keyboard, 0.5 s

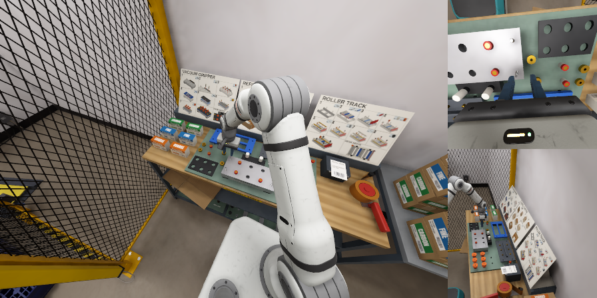R 24 670 502, 0 100 -1, -93 0 36, 33. Base. Camera 1573, 0 79 62, 100 0 0

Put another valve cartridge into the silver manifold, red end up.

> a92 f40 w42
